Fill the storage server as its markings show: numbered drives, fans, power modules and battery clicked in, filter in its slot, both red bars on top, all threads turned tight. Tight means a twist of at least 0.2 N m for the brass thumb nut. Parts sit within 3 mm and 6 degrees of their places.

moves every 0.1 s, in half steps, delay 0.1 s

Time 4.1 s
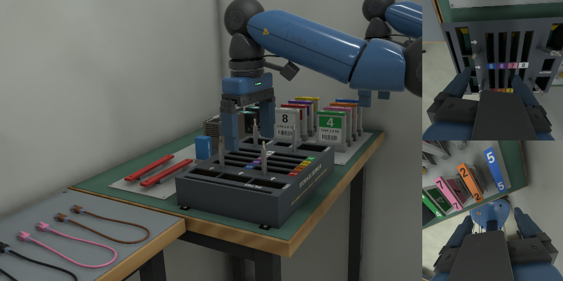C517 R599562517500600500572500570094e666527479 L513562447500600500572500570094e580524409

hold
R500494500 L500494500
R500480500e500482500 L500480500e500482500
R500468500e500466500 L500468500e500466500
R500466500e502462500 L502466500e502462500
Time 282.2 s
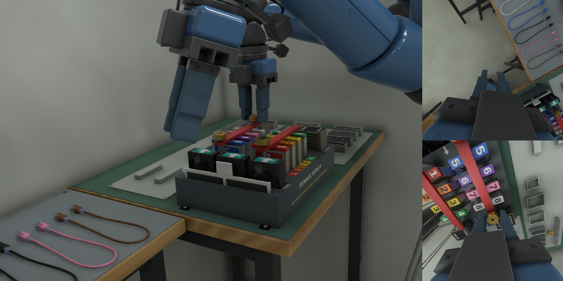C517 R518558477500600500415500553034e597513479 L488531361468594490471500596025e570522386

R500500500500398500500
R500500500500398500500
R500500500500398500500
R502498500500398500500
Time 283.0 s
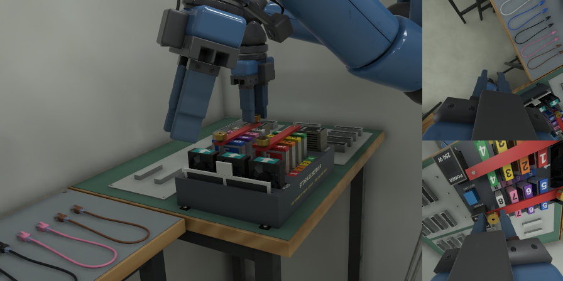C517 R518558477500600500445500416034e597513479 L488531361468594490471500596025e570522386

R500500500500456500500
hold
R500498500500498500500
hold
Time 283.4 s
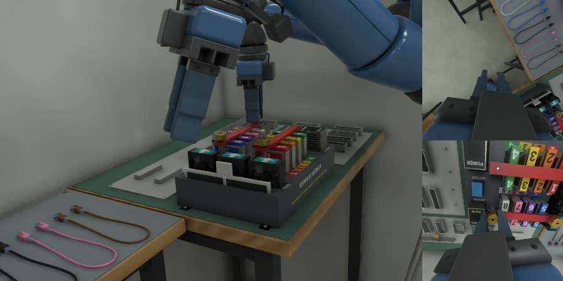C517 R518558477500600500470500404024e597513479 L488531361468594490471500596025e570522386

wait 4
R502498500
hold
hold
R502498500500534500500
R502498500500572500500
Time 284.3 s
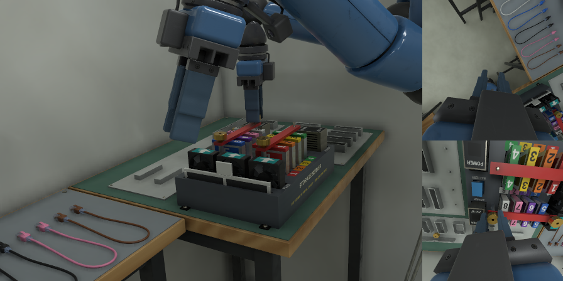C517 R518558477500600500461500408024e597513479 L488531361468594490471500596025e570522386

R502498500500594500500
R502498500500604500500
R502498500500608500500
R502498500500610500500
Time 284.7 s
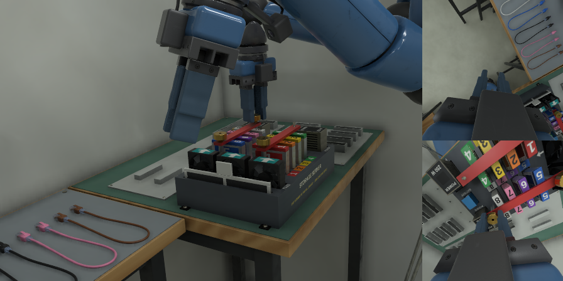C517 R518558477500600500408500461024e597513479 L488531361468594490471500596025e570522386

R502498500500610500500
R502498500500610500500
R502498500500610500500
R502498500500610500500
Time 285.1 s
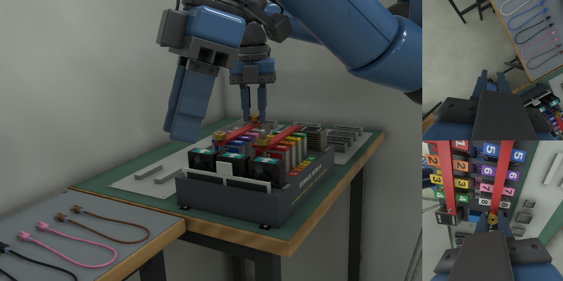C517 R518558477500600500409500542024e597513479 L488531361468594490471500596025e570522386

R502498500500610500500
R502498500500610500500
R502498500500610500500
R502498500500610500500
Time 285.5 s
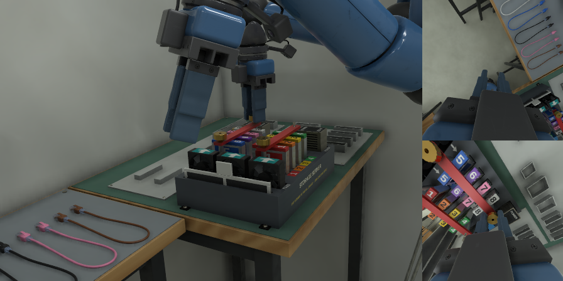C517 R518558477500600500470500595024e597513479 L488531361468594490471500596025e570522386

R502498500500610500500
R502498500500610500500
R502498500500610500500
R502498500500610500500
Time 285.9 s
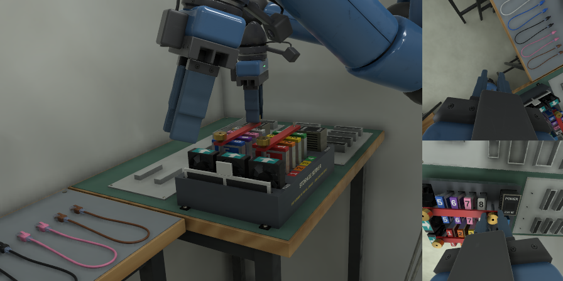C517 R518558477500600500551500586024e597513479 L488531361468594490471500596025e570522386

R502498500500610500500
R502498500500610500500
R502498500500610500500
R502498500500610500500
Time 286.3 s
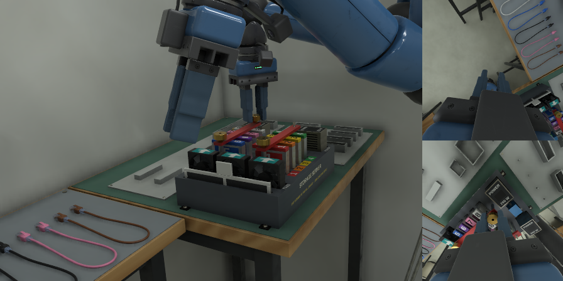C517 R518558477500600500598500520024e597513479 L488531361468594490471500596025e570522386

R502498500500610500500
R502498500500610500500
R502498500500610500500
R502498500500608500510
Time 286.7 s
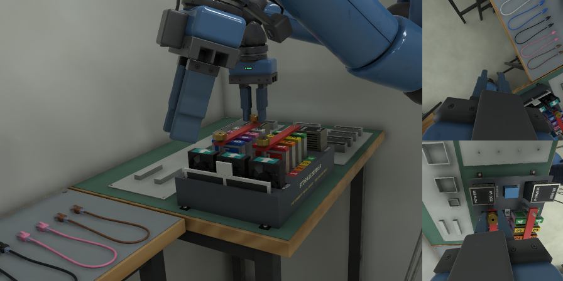C517 R518558477500600500580500440024e597513479 L488531361468594490471500596025e570522386

R502498500500598500500
R502498500500578500500
R502498500500516500500
R500500500500454500500
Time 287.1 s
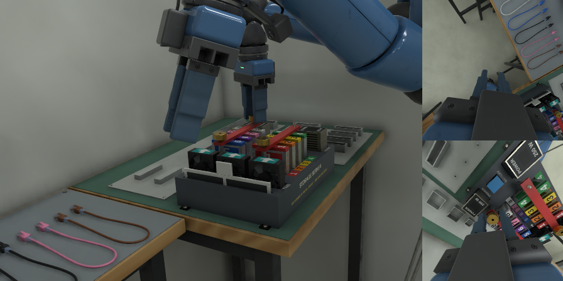C517 R519558477500600500543500410034e597513479 L488531361467594490471500596025e570522386

R500500500500418500500
R500500500500402500500
R500500500500398500500
R500498500500398500500
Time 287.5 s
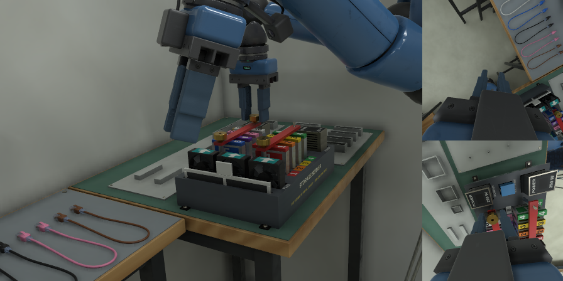C517 R519558477500600500591500458034e597513479 L488531361468594490471500596025e570522386

R500498500500396500500
R500500500500396500500
R500500500500398500500
R500500500500398500500
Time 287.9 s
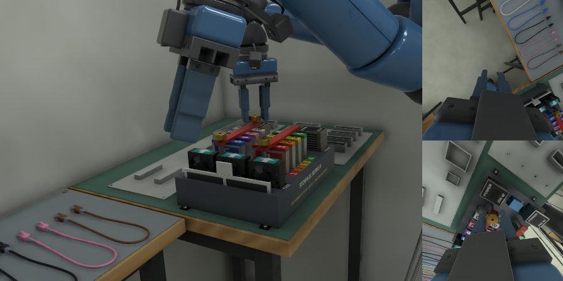C517 R519558477500600500594500534034e597513479 L488531361468594490471500596025e570522386

R500500500500398500500
R500500500500398500500
R500498500500398500500
R502498500500398500500
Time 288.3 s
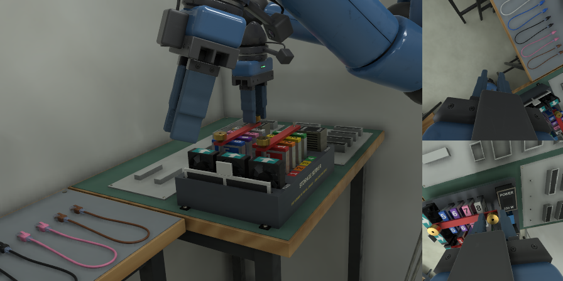C517 R518558477500600500543500590034e597513479 L488531361468594490471500596025e570522386

R502498500500398500500
R500500500500398500500
R500500500500398500500
R500500500500398500500
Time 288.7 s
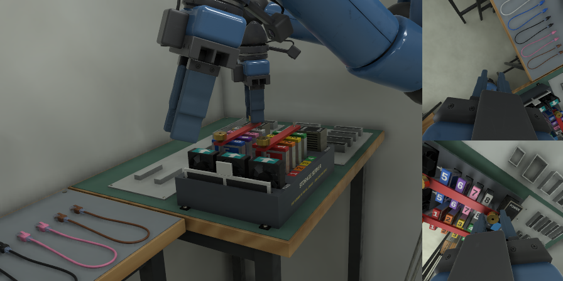C517 R519558477500600500467500594034e597513479 L488531361468594490471500596025e570522386

R500500500500398500500
R500500500500398500500
R500498500500398500500
R500498500500398500500
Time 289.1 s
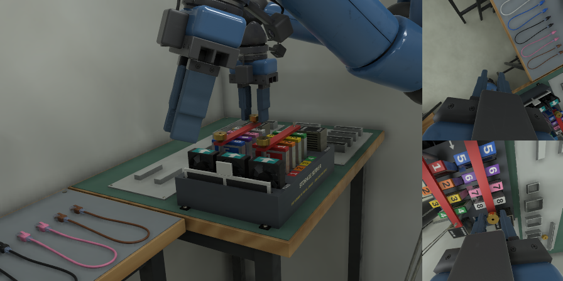C517 R519558477500600499410500544034e597513479 L488531361468594490471500596025e570522386

R500500500500396500500
R500500500500398500500
R500500500500398500500
R502500500500398500500
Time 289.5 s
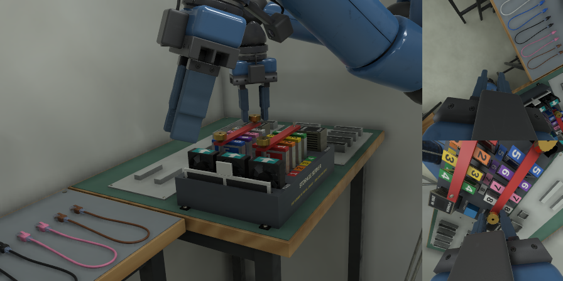C517 R518558477500600500405500468034e597513479 L488531361468594490471500596025e570522386

R502498500500398502500
R500498500500398502486
R500500500500408500500
R500500500500424500500
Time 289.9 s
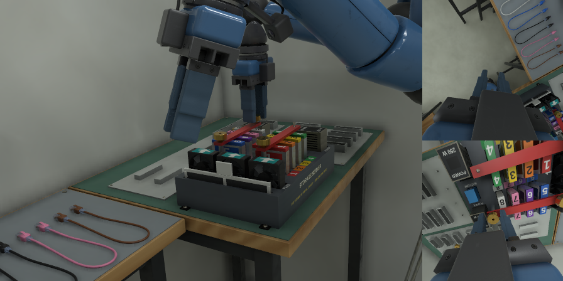C517 R519558477500600500452500412032e597513479 L488531361468594490471500596025e570522386

R500500500500456500500
R500500500500484500500
hold
hold
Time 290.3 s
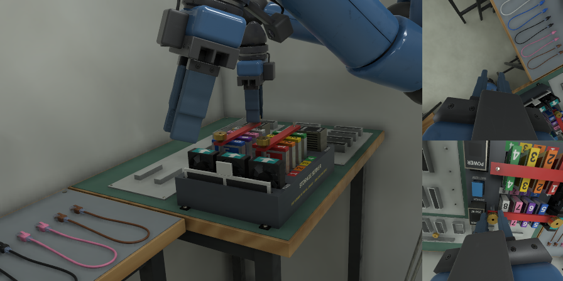C517 R519558477500600500471500404025e597513479 L488531361467594490471500596025e570522386

hold
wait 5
R500502500500534500500
R500502500500568500500
R500502500500586500500
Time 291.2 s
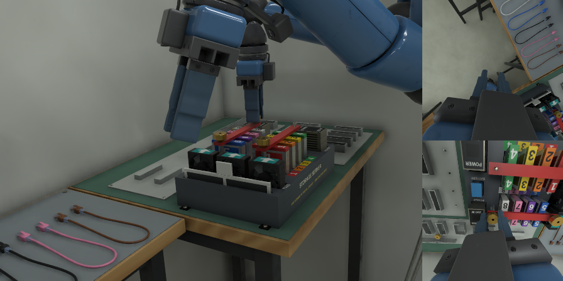C517 R519558477500600500455500411025e597513479 L488531361467594490471500596025e570522386

R500502502500598500500
R500502502500602500500
R500502502500604500500
R502502502500604500500
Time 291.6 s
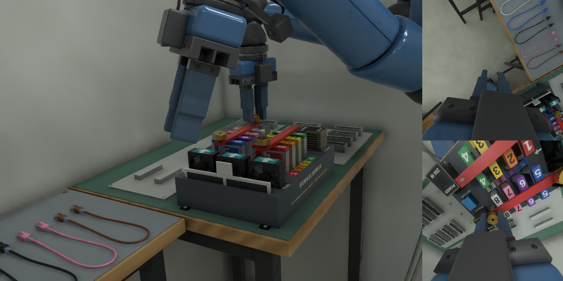C517 R518558477500600500407500463025e597513479 L488531360467594490471500596025e570522386

R502502502500602500500
R502502500500602500500
R502502500500604500500
R502500502500604498500
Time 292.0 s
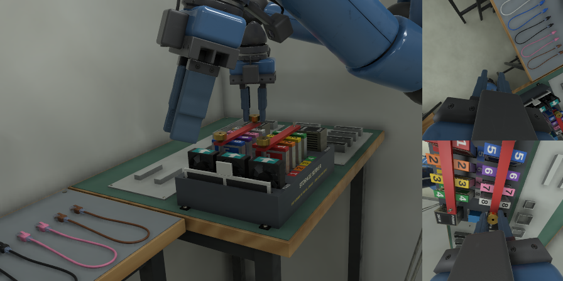C517 R518558477500600500408500540025e597513479 L488531361468594490471500596025e570522386

R502500502500602498500
R502500502500602500500
R502500500500604500500
R502500500500604500500
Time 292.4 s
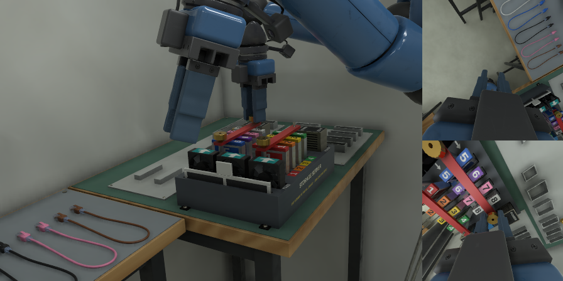C517 R518558477500600500463500593025e597513479 L488531361468594490471500596025e570522386

R502500500500602500500
R502500500500602498500
R502500500500602498500
R502500500500602500500
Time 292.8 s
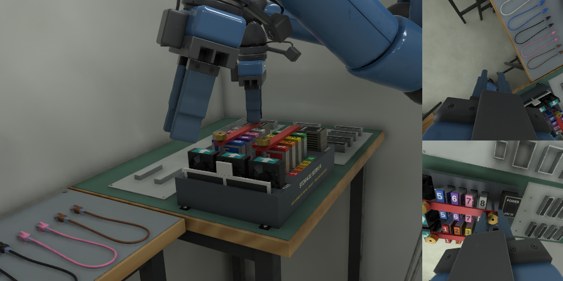C517 R518558477500600500539500592025e597513479 L488531361468594490471500596025e570522386

R502500500500602500500
R502500500500604500500
R502500500500604500500
R502500500500602500500
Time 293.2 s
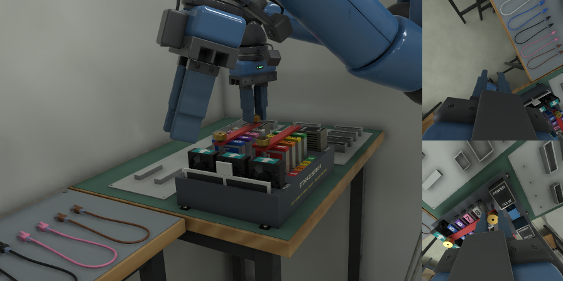C517 R518558477500600500593500538025e597513479 L488531361468594490471500596025e570522386

R502500500500602500500
R502500500500602500500
R502500500500602500500
R502500500500602500500
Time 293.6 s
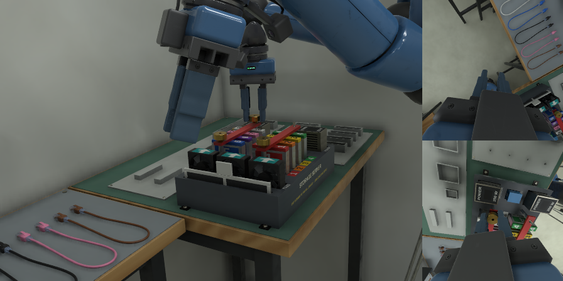C517 R518558477500600500592500462025e597513479 L488531361468594490471500596025e570522386

R502500500500600500510
R502500500500592500509
R500500500500572500500
R500500500500514500500
